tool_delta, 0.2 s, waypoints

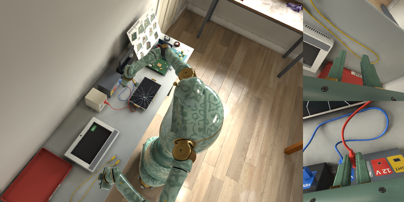R 14 1444 953, -16 98 8, -46 0 -89, 11. L -77 1384 247, -34 94 4, -12 0 -99, 29. Base. Camera 1525, 13 86 50, 99 -15 0

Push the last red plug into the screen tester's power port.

R499507504500500499489 L500500500499499498500 B500500500
